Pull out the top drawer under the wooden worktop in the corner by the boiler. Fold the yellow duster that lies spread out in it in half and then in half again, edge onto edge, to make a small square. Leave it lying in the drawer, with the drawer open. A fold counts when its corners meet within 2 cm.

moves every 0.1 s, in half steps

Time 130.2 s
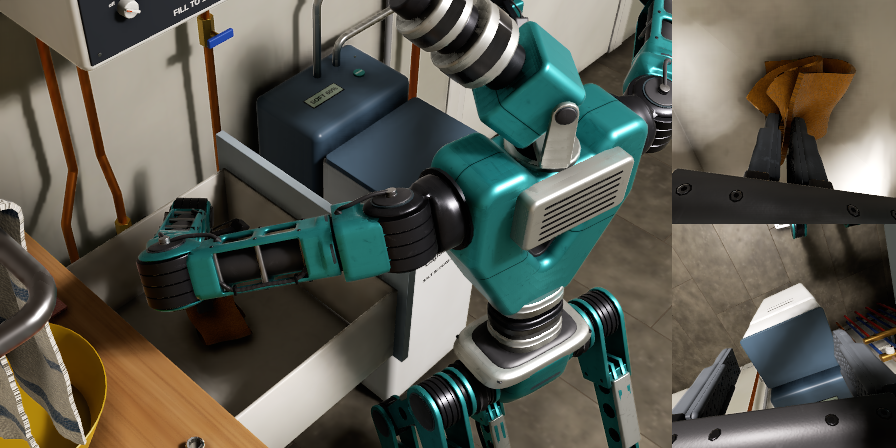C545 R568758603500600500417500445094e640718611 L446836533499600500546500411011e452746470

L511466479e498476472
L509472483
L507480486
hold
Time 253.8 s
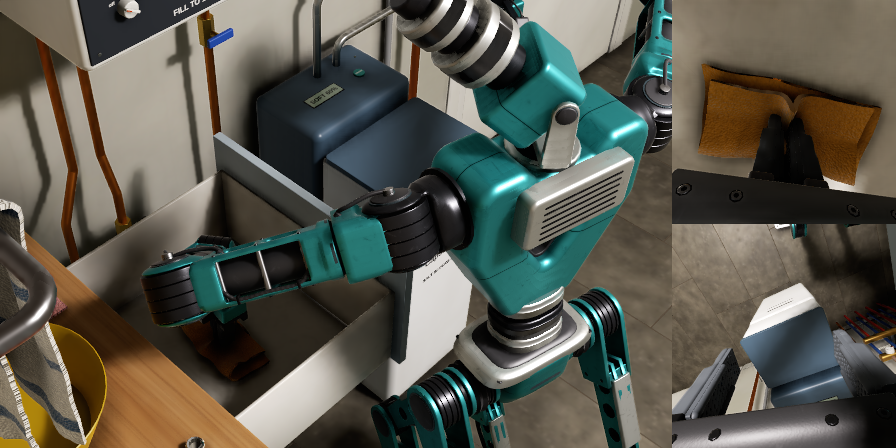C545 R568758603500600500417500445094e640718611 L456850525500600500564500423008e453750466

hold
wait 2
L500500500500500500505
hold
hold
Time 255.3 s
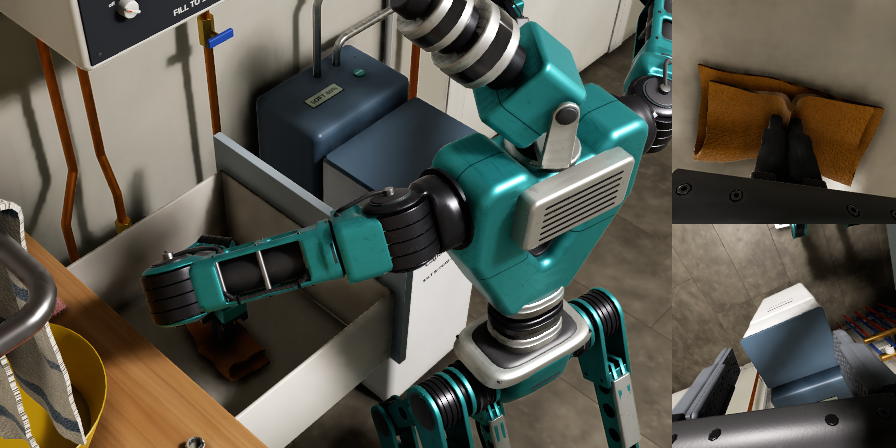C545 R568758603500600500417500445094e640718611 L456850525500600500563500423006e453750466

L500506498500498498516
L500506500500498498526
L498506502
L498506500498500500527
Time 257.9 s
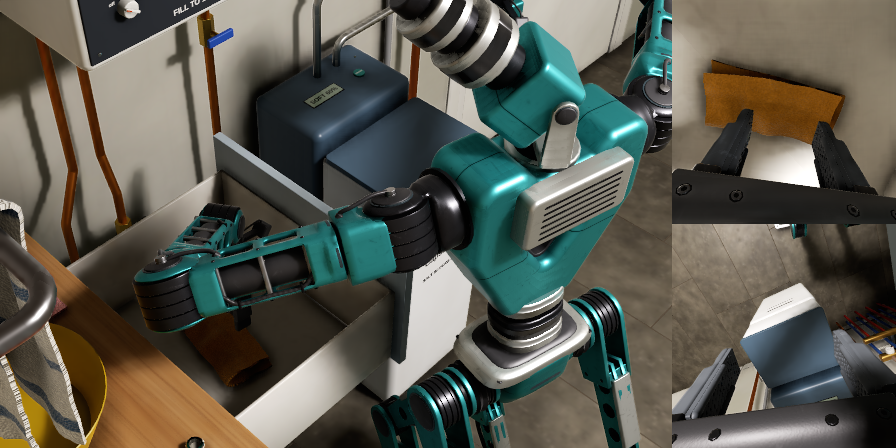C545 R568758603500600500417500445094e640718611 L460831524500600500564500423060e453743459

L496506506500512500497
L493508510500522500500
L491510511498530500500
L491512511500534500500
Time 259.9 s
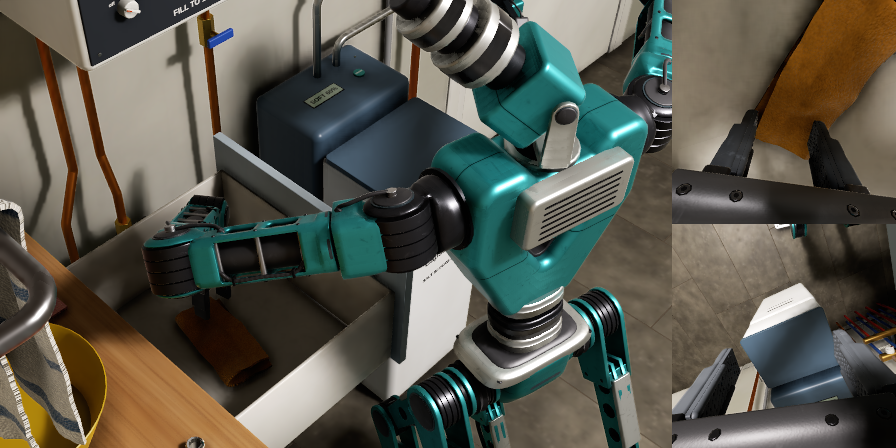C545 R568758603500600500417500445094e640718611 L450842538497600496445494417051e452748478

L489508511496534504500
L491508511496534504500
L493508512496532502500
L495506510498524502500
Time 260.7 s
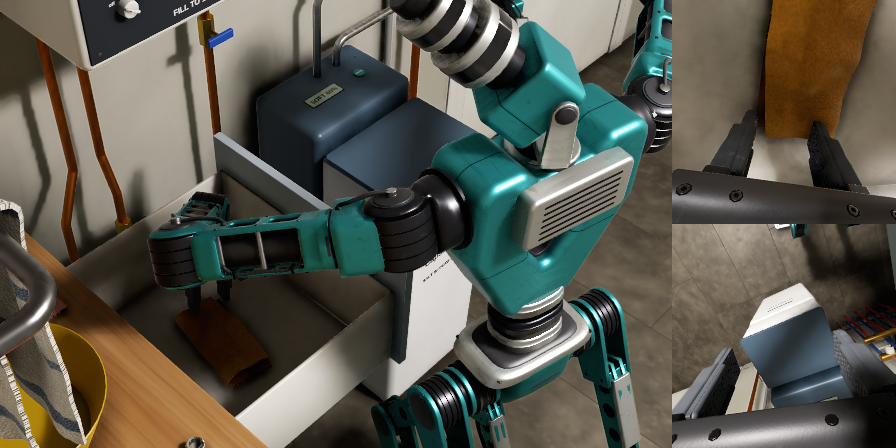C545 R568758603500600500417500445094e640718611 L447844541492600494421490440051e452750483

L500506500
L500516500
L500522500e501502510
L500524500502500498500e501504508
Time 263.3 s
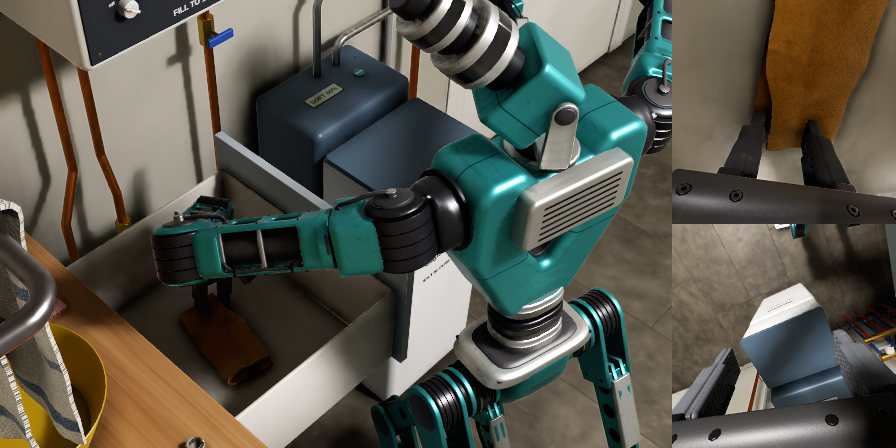C545 R568758603500600500417500445094e640718611 L448847542493600494422490439040e453750484

L505466488504480496500
L507472482506472494504
L507478480506466494500
L507480482504464496503
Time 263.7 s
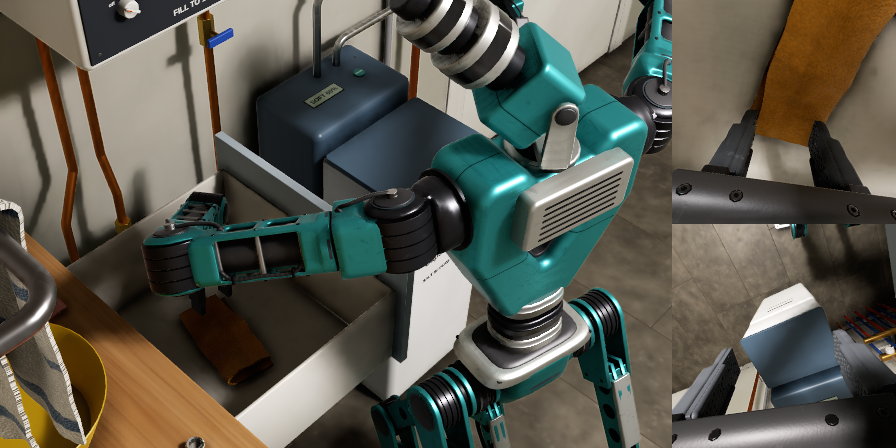C545 R568758603500600500417500445094e640718611 L449841539496600497433495426053e451747477

L509484485504464496500
L509486487502464496505
L509488487502464498500
L509490487502464500504
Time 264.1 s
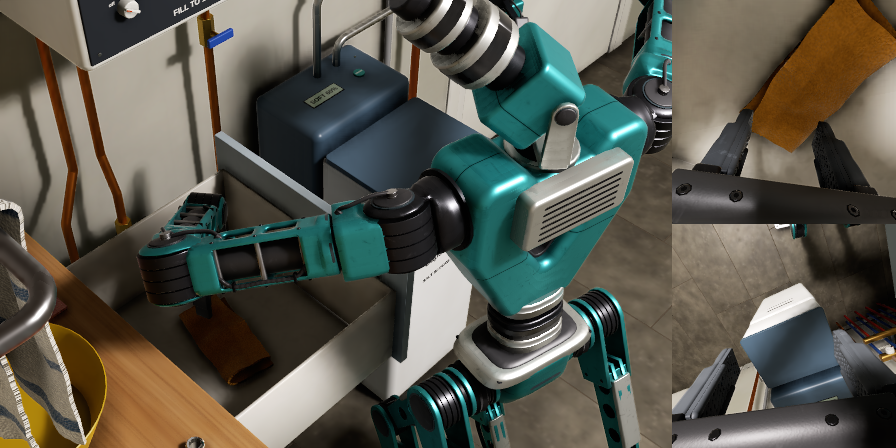C545 R568758603500600500417500445094e640718611 L451837536500600499456499410061e451746471

L509490489500464500500e499488488
L509490489500466498503
L511492491502466498500
L509492489500464500504
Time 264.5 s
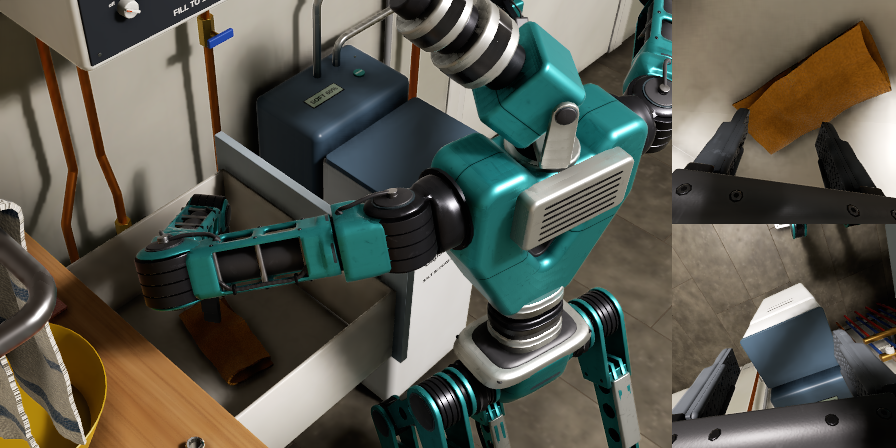C545 R568758603500600500417500445094e640718611 L454835533500600500483500402068e451744468

L509492489500464500500
L511492491500464500503
L511492491500464500500
L509494491500464500503
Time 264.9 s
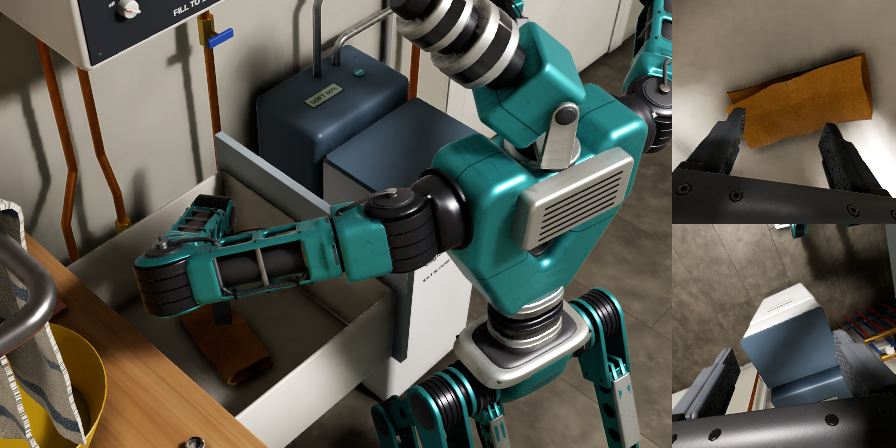C545 R568758603500600500417500445094e640718611 L456833530500600500514500401075e452744465

L509494491500464500500
L509492489500464500504
L509492489500464500500
L509494491500464500500
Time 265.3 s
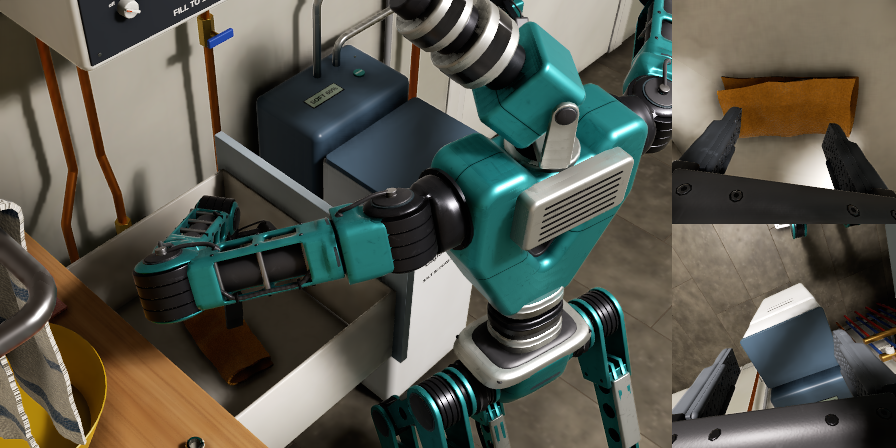C545 R568758603500600500417500445094e640718611 L458831528500600500542500409082e452743462

L511494491500466500500
L509494491500468500504
L507494492500476500500
L504496496500486500500
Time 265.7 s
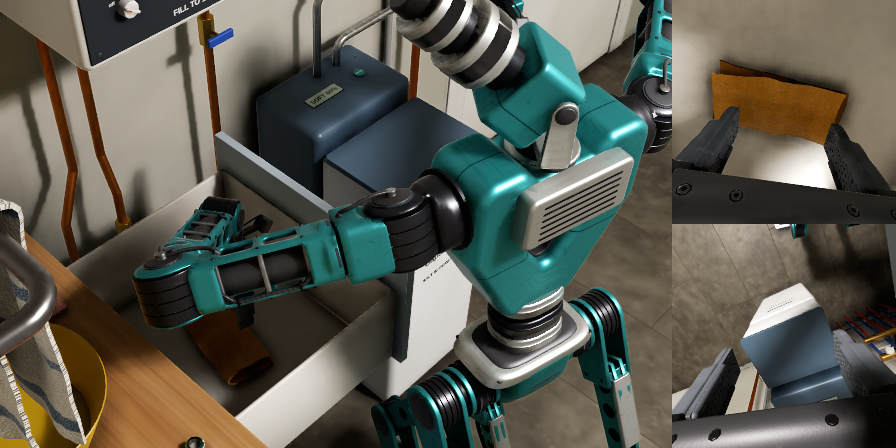C545 R568758603500600500417500445094e640718611 L460830526500600500562500421086e452743460

L502498498500494500500
L500500500
hold
hold
L505506492500502500496
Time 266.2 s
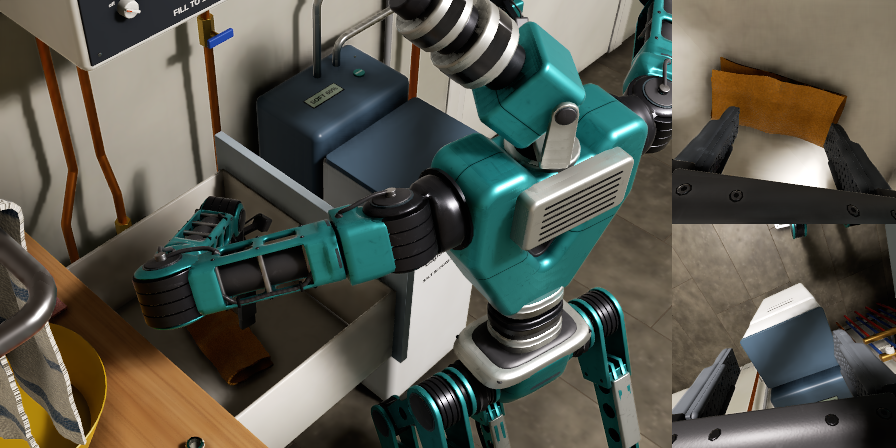C545 R568758603500600500417500445094e640718611 L460829526500600500564500423086e452743460

L509514483502502502485
L514528467506504504500
L519540453510506507478
L526546448510508507500
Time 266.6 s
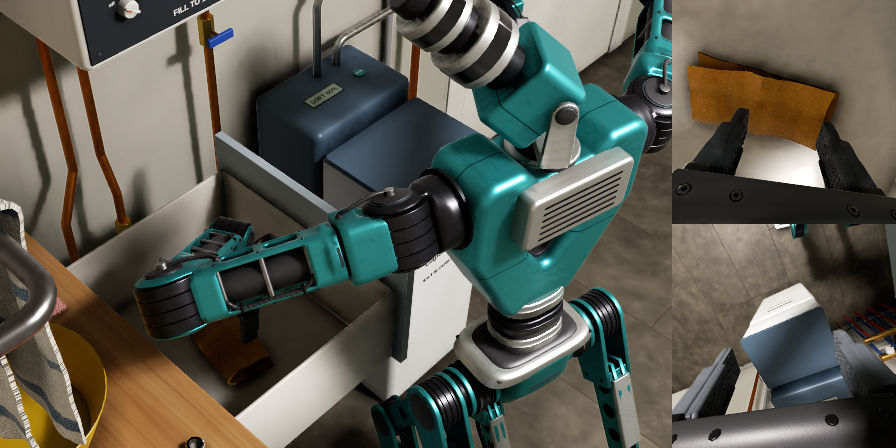C545 R568758603500600500417500445094e640718611 L463835519497600504561505421064e454743454

L525542450510508507493
L519532463508506507500
L512518477
L505508490
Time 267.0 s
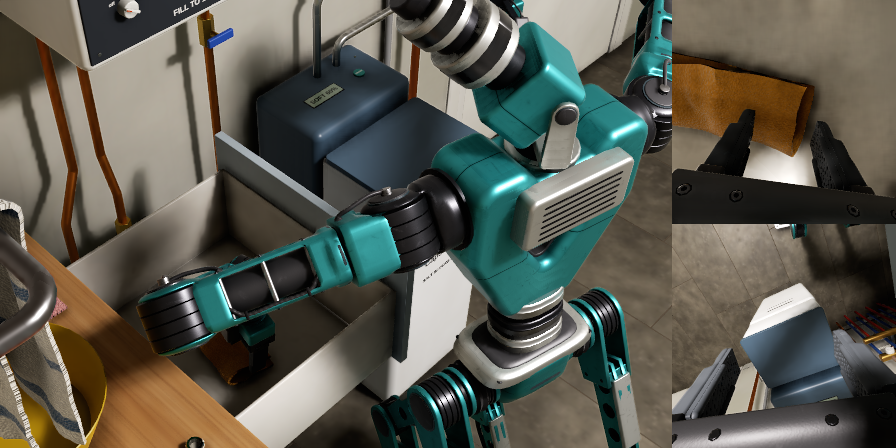C545 R568758603500600500417500445094e640718611 L467842511493599510557512419057e456743449

hold
hold
L500510500502500500500e497500510
L500520500
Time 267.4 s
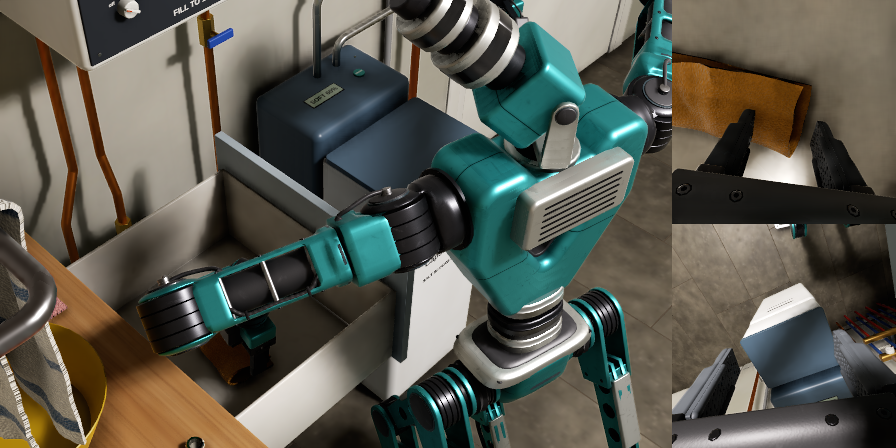C545 R568758603500600500417500445094e640718611 L468844510493599510557512419057e455743450

L500526500
L500530498
L500528500
L502522500
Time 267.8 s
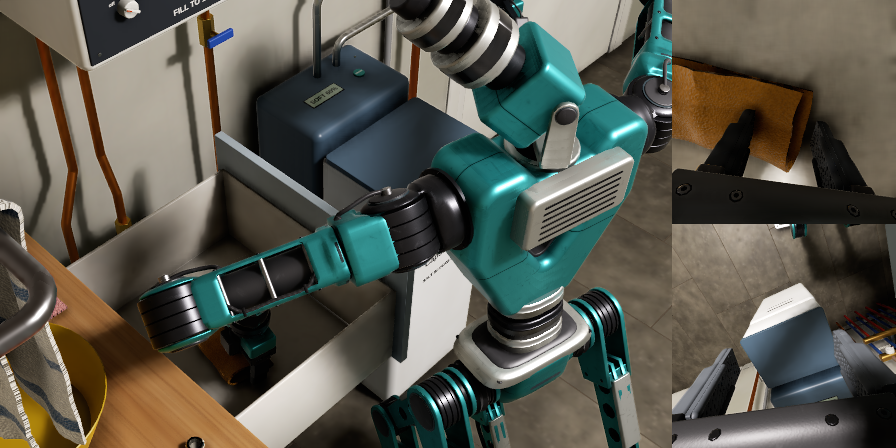C545 R568758603500600500417500445094e640718611 L468850510493599510557513419057e455746453

hold
hold
hold
L498506500500500500497
L496506502
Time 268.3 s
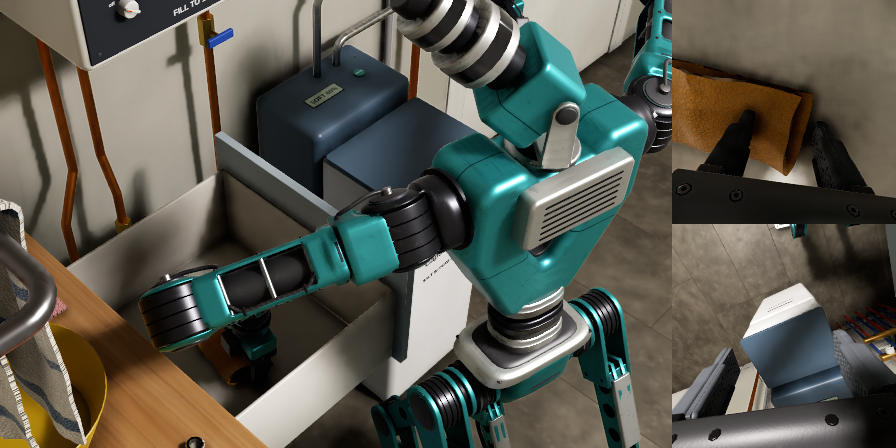C545 R568758603500600500417500445094e640718611 L468850510493599510558512419057e455746453

L496506504
L493506508
L493504510502500500497
L491504509
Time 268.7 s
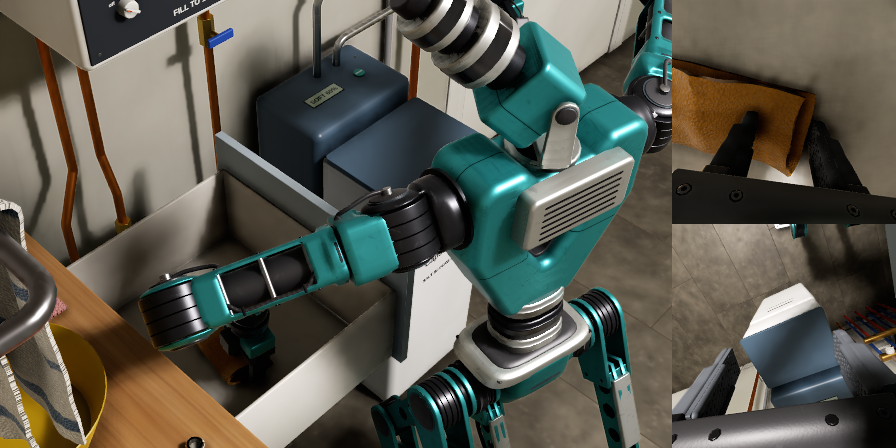C545 R568758603500600500417500445094e640718611 L467851511494599510558512419052e455746454

L494504506500500502497
L491504507
L494502506500502500497
L494502506
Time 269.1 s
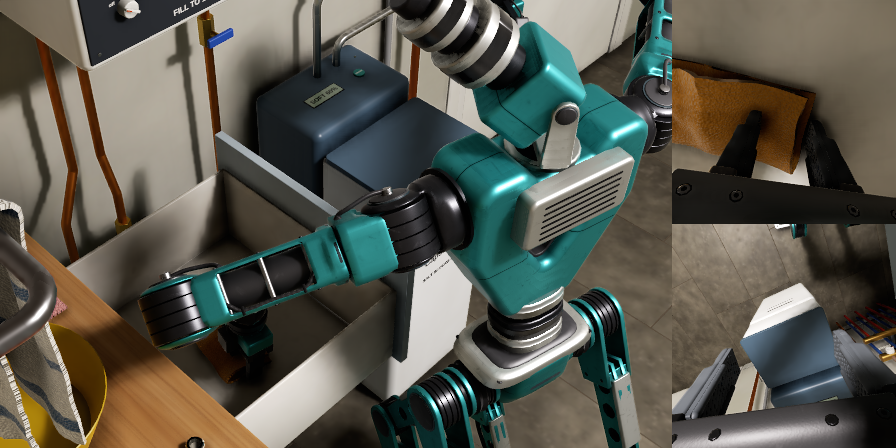C545 R568758603500600500417500445094e640718611 L466850512493599510557512419045e455747454

L498502502500500500497
hold
L500504500500500500497
hold
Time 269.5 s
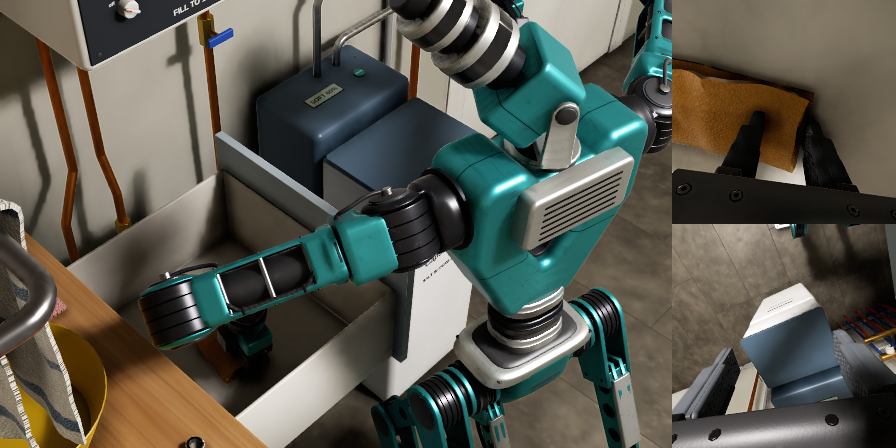C545 R568758603500600500417500445094e640718611 L466850513493599510557513419040e455747455

L500504500500500500497
hold
L500504498496498498497
L500502498490498493500
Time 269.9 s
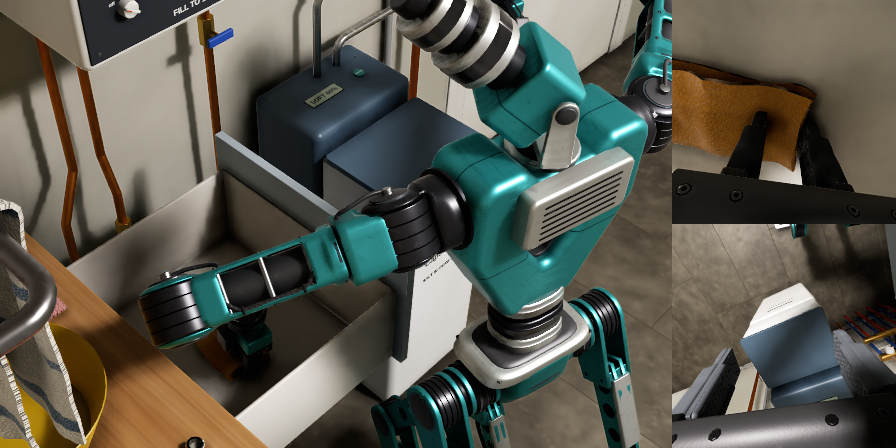C545 R568758603500600500417500445094e640718611 L466850513494599509558511419035e455747455

L500502498485500489497
L500502498479500485500
L500502498475500482497
L500500498475500482500
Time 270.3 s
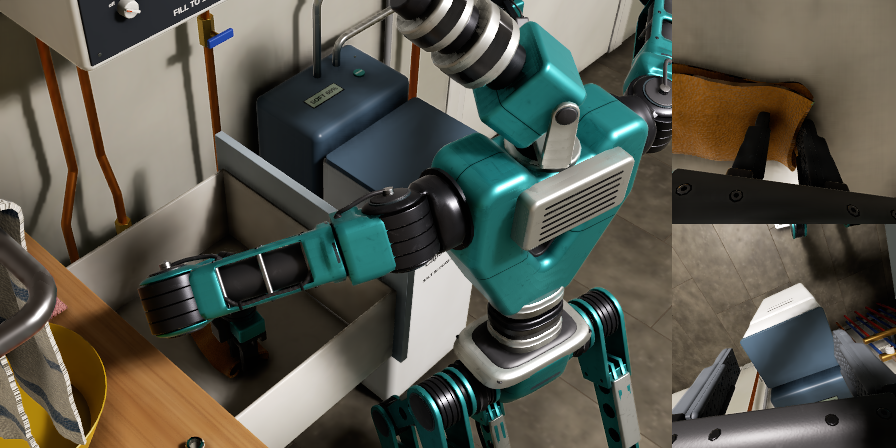C545 R568758603500600500417500445094e640718611 L465850513504600494558493419030e453748460

L500500498475500482500
L500502498477500484500
L502502498483500489500
L502504498489500491500
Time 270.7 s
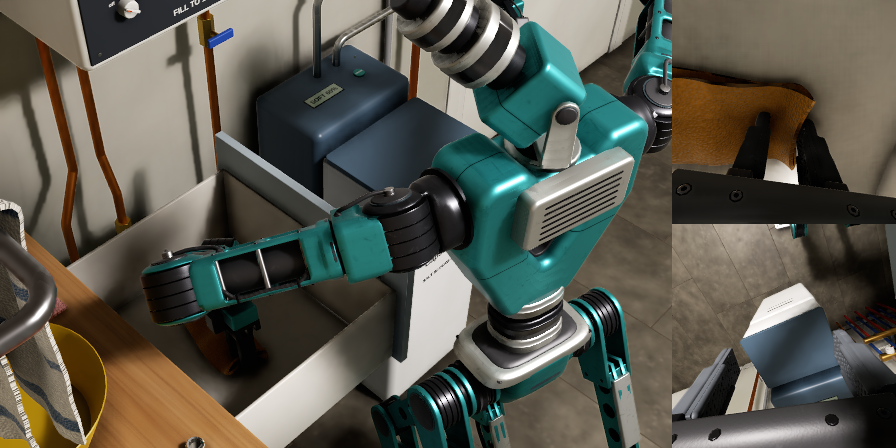C545 R568758603500600500417500445094e640718611 L465849513514597481556476421029e453749466

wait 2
L502506498
hold
L502506498498502498500
hold
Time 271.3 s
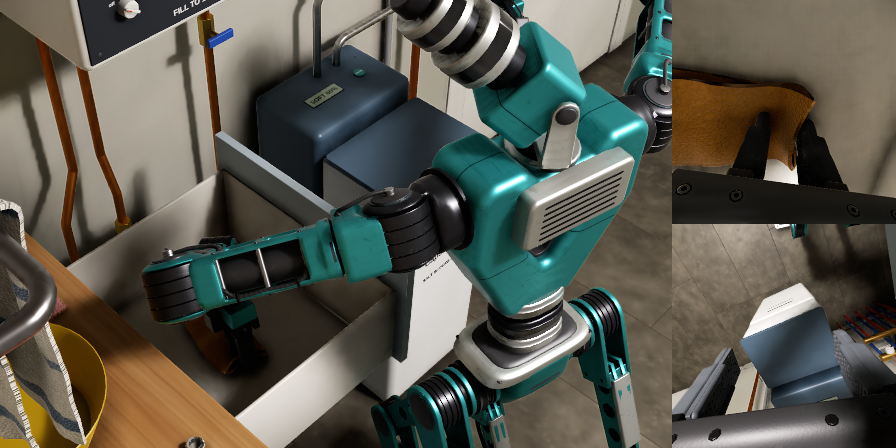C545 R568758603500600500417500445094e640718611 L465849513515597479556474421029e453750467

L502506498498500498500
hold
L502506498498500500497
L500508500502500502500
L498510502506500502500
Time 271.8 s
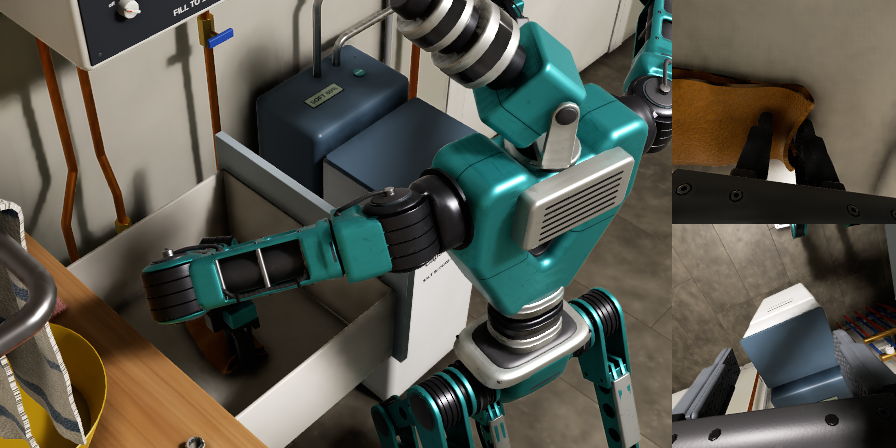C545 R568758603500600500417500445094e640718611 L465849514514597481556476421026e453750467

L498510502508500505497
L496510506508500507500
L496508506506500504497
L496508506
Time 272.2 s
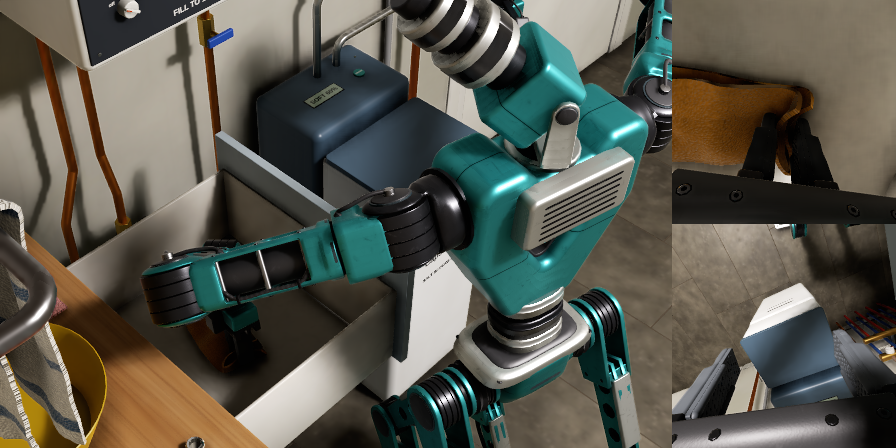C545 R568758603500600500417500445094e640718611 L464849515510598485557482420019e453749466

L498506502502500500497
L498506502
L500506500500502500497
hold
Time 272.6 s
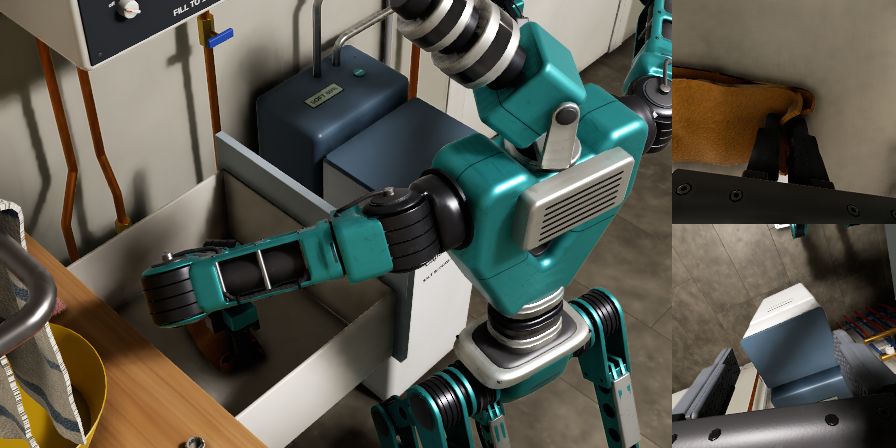C545 R568758603500600500417500445094e640718611 L464849515510599486557483419015e453749466

L500506498
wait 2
L500498500
L498488502e498492502
L496480506498500500497e496486502
